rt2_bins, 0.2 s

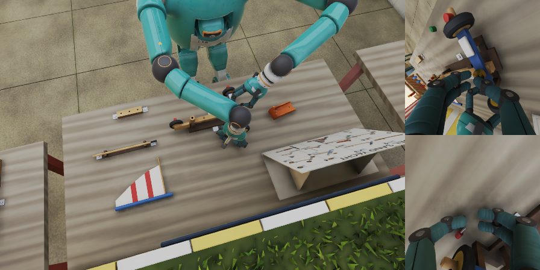R 622 -56 808, -5 0 -100, -74 -67 4, 16, tips 0 -17 129, 12 16 130, -12 16 130. L 509 -6 890, 2 -58 -82, 51 71 -49, 3, tips 0 10 145, 12 -10 147, -12 -10 147. Base. Camera 940 -260 1715, -38 10 -92, 26 96 0

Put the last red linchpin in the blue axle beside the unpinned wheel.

0 128 134 126 128 128 128 222 128 128 128 128 128 128 128 128 128 128 128 128 128 128 128 224 128 128 128 128 128 128 128 128 128 128 128 128
